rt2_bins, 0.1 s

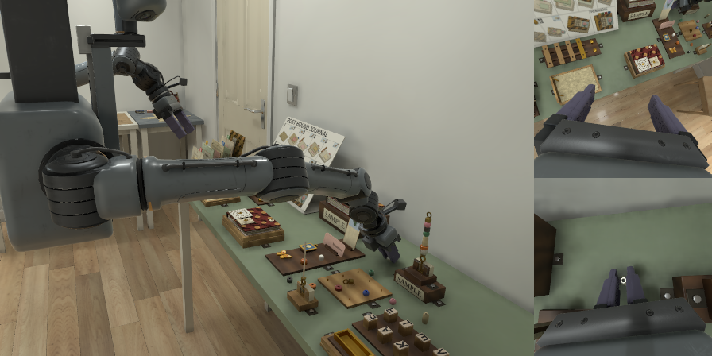R 794 -152 11, 58 7 -81, 12 -99 0, 17. L 369 386 279, 48 -33 -81, -50 -86 5, 94. Base. Camera 35 -955 572, 40 86 -31, 91 -42 2

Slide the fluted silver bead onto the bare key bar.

0 126 128 137 128 128 128 218 128 128 128 128 128 128 0 128 128 128
